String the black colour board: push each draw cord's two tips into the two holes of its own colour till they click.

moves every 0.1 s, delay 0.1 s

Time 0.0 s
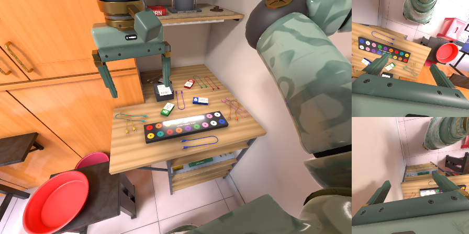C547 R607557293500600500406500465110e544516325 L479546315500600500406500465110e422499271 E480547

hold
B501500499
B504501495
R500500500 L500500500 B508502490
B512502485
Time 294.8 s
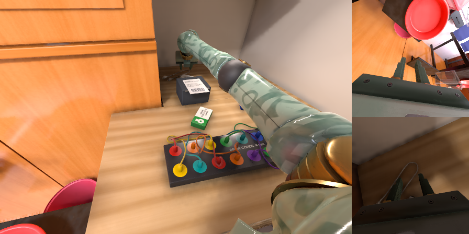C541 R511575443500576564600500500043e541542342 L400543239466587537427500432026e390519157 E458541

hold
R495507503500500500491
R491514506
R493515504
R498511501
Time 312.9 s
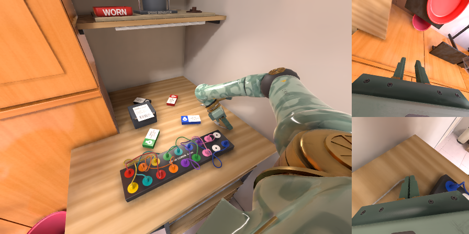C541 R566620364563567461481464409002e575547340 L385545255466586537427501432026e383522169 E458541

hold
hold
hold
hold
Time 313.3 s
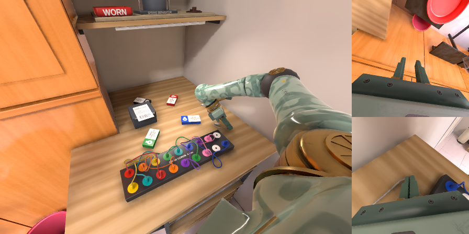C541 R566620364563567461481464409002e575547340 L385545255466586537427501432026e383522169 E458541

hold
hold
hold
hold
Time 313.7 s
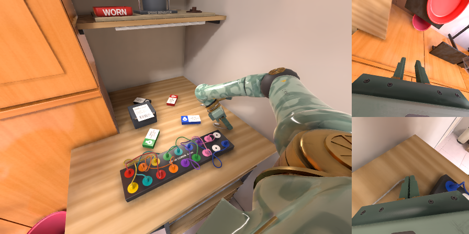C541 R566620364563567461481464409002e575547340 L385545255466586537427501432026e383522169 E458541

hold
hold
hold
hold
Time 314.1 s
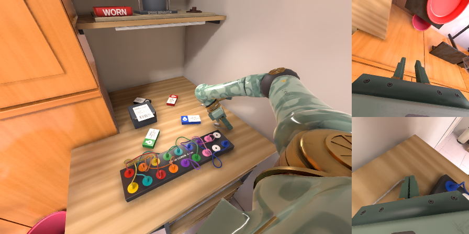C541 R566620364563567461481464409002e575547340 L385545255466586537427501432026e383522169 E458541

hold
hold
hold
R500500499500500500514
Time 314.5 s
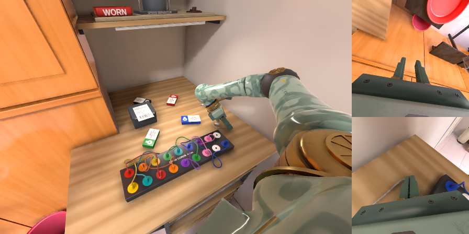C541 R566620364563567461481464409002e575547340 L385545255466586537427501432026e383522169 E458541

hold
hold
hold
R500498500501500500510
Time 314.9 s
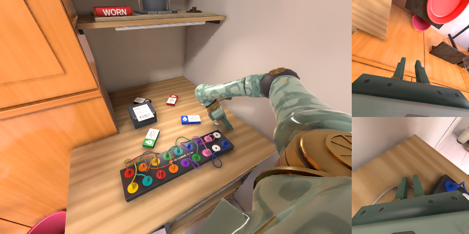C541 R566620364563567461481464409016e575547340 L385545255466586537427501432026e383522169 E458541

R498491502502500500500
R495484505505501498500
R490483509510503496500
R486486512514503494500
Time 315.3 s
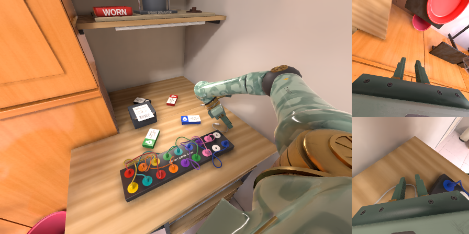C541 R563615366564568465478472406026e575545341 L385545255466586537427501432026e383522170 E458541

R483491514516503492500
R481496516517504492500
R482500516514503494500
R484502513508502496500
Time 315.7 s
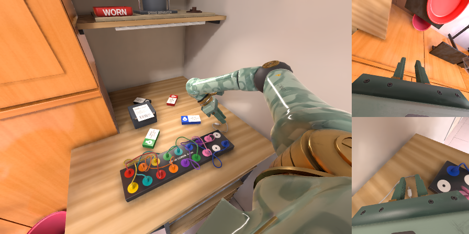C541 R556613372570567477472496404026e567543343 L385545255466586537427501432026e383522169 E458541

R489506509504501498500
R494509505
R499507502
hold
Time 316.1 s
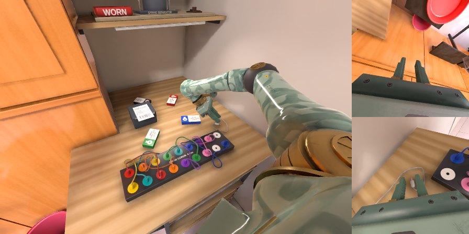C541 R552616375571567478471500404026e562545344 L385545255466586537427501432026e383522169 E458541

hold
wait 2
R499500500
R497500501 B500500498
R494499501500499500500 B500500495
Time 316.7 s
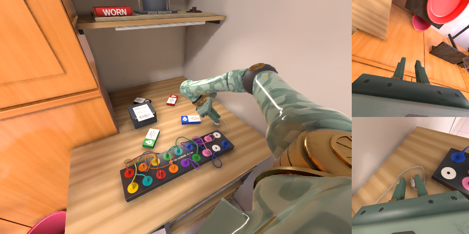C541 R552616375571567478471500404026e561546344 L385545255466586537427501432026e383522170 E458541

R491499502500498500500 B500500492
R488499502500497500500 B500500489
R485500503500497500500 B500500487
R482500503500497500500 B500500485
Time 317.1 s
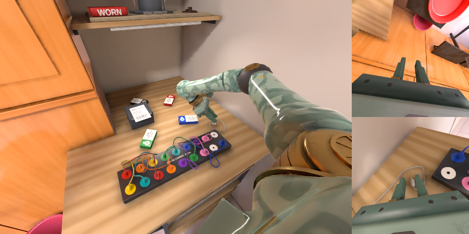C541 R547616376572567481474500403026e557546345 L385545255466586537427501432026e383522170 E458541

R479500503500497500500 B500500483
R477499504500496500500 B500500481
R475499504500495500500 B500500479
R474499503501495500500 B500500478
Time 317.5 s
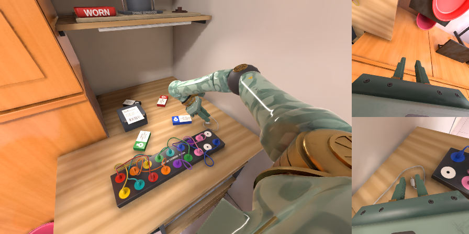C541 R537616378573567485480500402026e548547346 L385545255466586537427501432026e383522169 E458541

R473499503501495500500 B500500477
R472499503500495500500 B500500477
R471500502500495500500 B500500476
R472500501500495500500 B500500476
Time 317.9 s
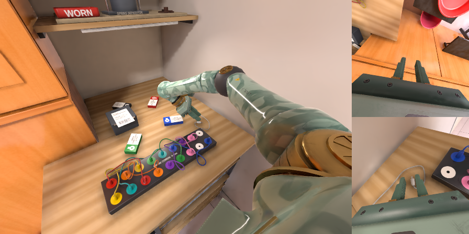C541 R525616379574567490487500401026e538548345 L385545255466586537427501432026e383522169 E458541

R472499501500495500500 B500500476
R473499500500496500500 B500500477
R474499499500496500500 B500500478
R476499499500496501500 B500500480
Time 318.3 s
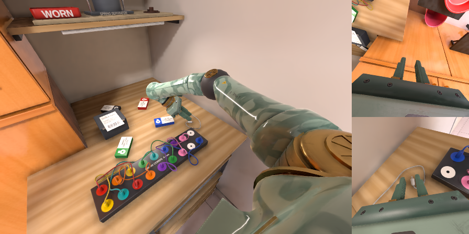C541 R514616379575566495493500400026e527550343 L385545255466586537427501432026e383522169 E458541

R478499500501496501500 B500500481
R480499499501496500500 B500500483
R482500499500497500500 B500500485
R485499499500497500500 B500500488
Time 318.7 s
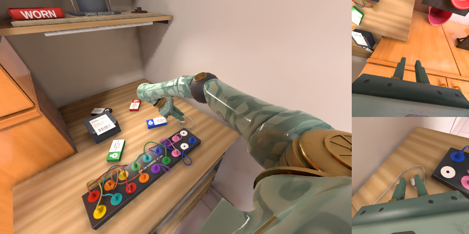C541 R505616378574567499498500400026e519551340 L385545255466586537427501432026e383522169 E458541

R489499499 B500500490
R492499499500498500500 B500500493
R495500499 B500500495
hold
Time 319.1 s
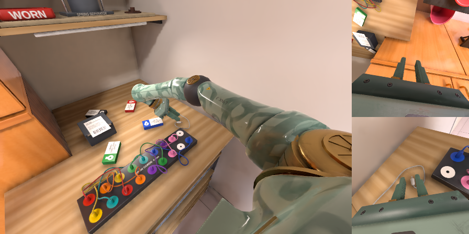C541 R501616378574567501501500400026e516552339 L385545255466586537427501432026e383522169 E458541

hold
hold
R501508498500500503500
R501516498500500505500
R501517498500500504500
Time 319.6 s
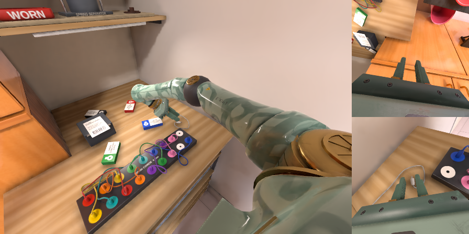C541 R501618378573569501501500400026e518554340 L385545255466586537427501432026e383522170 E458541

R500512499
R500508499
R501505499
R501503499
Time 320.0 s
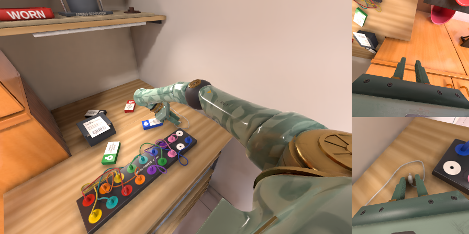C541 R501623377571570501501500400026e517556339 L385545255466586537427501432026e383522169 E458541

hold
R501501500500500500474
hold
hold
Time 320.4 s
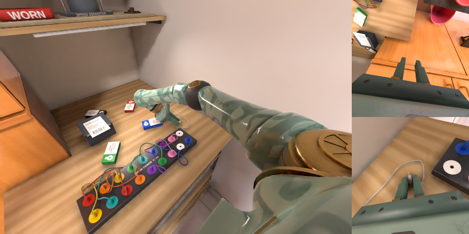C541 R501623377571570501501500400010e517556339 L385545255466586537427501432026e383522170 E458541

hold
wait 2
R500494500497495500500
R500486499494489500500
R500480496490484500500
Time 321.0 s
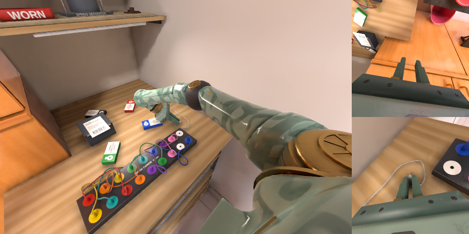C541 R501622377571570502506497400010e520554340 L385545255466587537427501432026e383522169 E458541

R500479493487481500500
R499479490485478501500
R499480489484477501500
R499481488483476501500
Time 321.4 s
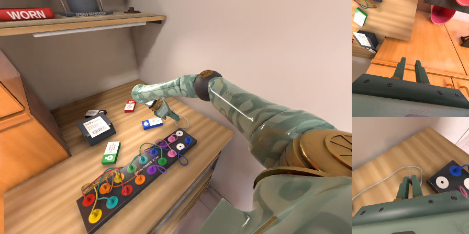C541 R501613374568573510535479409010e528547343 L385545255466586537427501432026e383522169 E458541

R498481487482475501500e517484504
R498482486483474501500e514483504
R498482485484474501500e513482503
R498483484485475500500
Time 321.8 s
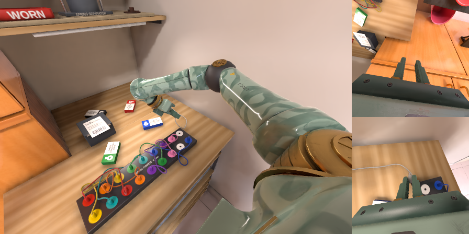C541 R500605368562577517566461436010e535540345 L385545255466587537427501432026e383522169 E458541

R498482484485474500500e513486501
R498483483486473499500e513486500
R498484483487473499500e512489500
R498484483488473499500e512489500
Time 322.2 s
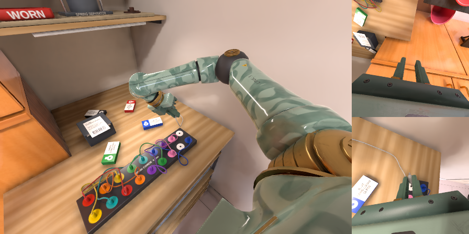C541 R499598362554581523584451476010e541535346 L385545255466586537427501432026e383522170 E458541

R497484482488472498500e512491500
R498484481489471497500e510489499
R498485481490472497500e510489499
R499486481491472497500e510492499
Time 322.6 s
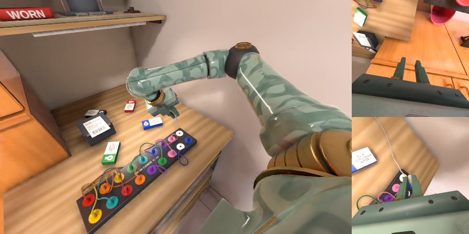C541 R498591354544584531583449520010e545531345 L385545255466586537427501432026e383522169 E458541

R498487481491471496500e509492499
R498487481492471495500e505490498
R499489480493472495500
R500491479494471494500
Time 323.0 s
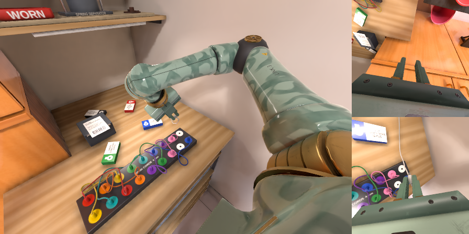C541 R498586346534586538564449558010e548528345 L385545255466586537427501432026e383522169 E458541

R501495478494471493500e502495499
R501497478494471491500
R502499480494472490500
R505507488493474487500e499503501
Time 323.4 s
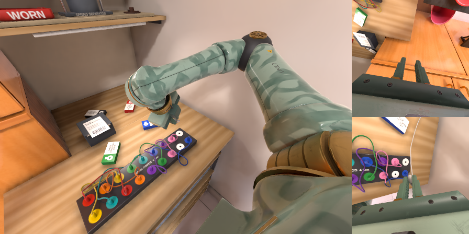C541 R498584337526586544527450582010e548527345 L385545255466587537427501432026e383522170 E458541

R507514500492477484500e500508502
R507518515492479481500e499511502
R507520526491480478500e498512502
R507520530491481477500e496511502
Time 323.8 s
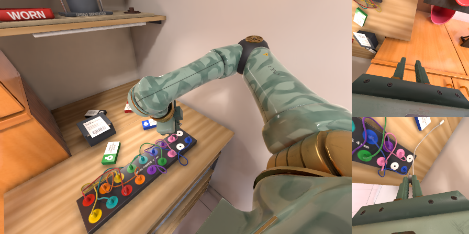C541 R501590339532584543486459590010e548530345 L385545255466586537427501432026e383522169 E458541

R506521529490482478500e493513502
R504523524490483479500e487513501
R503524519490484480500e486514501
R502524512492488483500
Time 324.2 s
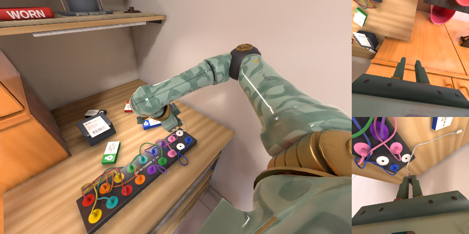C541 R502600351547578542453482586010e543536346 L385545255466586537427501432026e383522169 E458541

R501523506494492487500
R500518503496496492500
R501514500497498495500
R501508499
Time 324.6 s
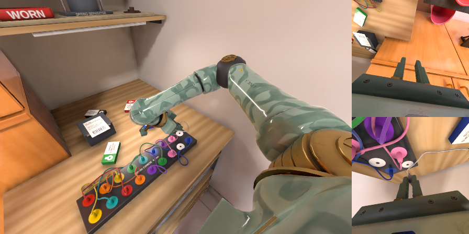C541 R503608353556572540443498582010e538542345 L385545255466586537427501432026e383522169 E458541

hold
R500500500500500500500
hold
hold
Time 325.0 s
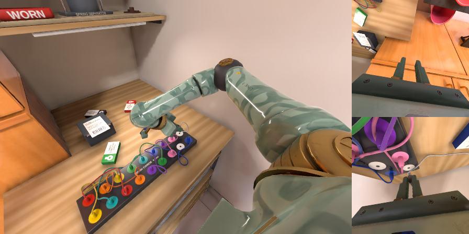C541 R503610353557572540442500582010e537543345 L385545255466586537427501432026e383522169 E458541

hold
hold
hold
hold
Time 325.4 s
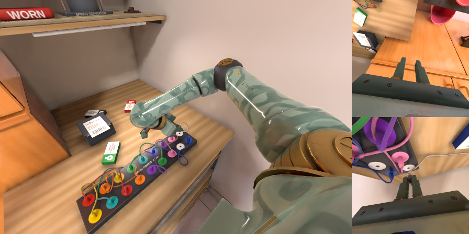C541 R503610353557572540442500582010e537543345 L385545255466586537427501432026e383522169 E458541

hold
hold
hold
hold
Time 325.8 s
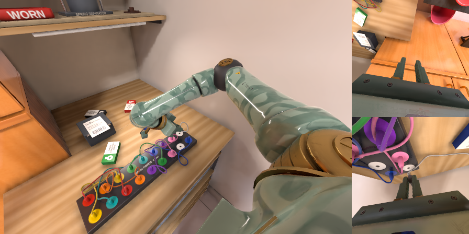C541 R503610353557572540442500582010e537543345 L385545255466586537427501432026e383522169 E458541

hold
hold
hold
hold
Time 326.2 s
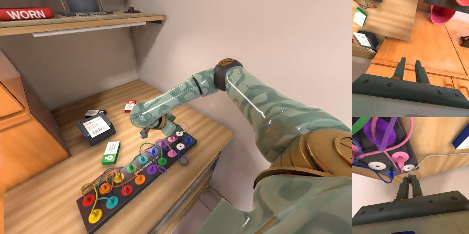C541 R503610353557572540442500582010e537543345 L385545255466586537427501432026e383522169 E458541

R499504499
R498508499499500500500
R498508499
R499504500
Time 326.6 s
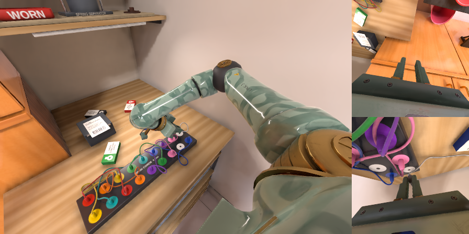C541 R502612353557572539442501582010e537545345 L385545255466586537427501432026e383522169 E458541

R500503499
R501503499
R501504500
R501506500
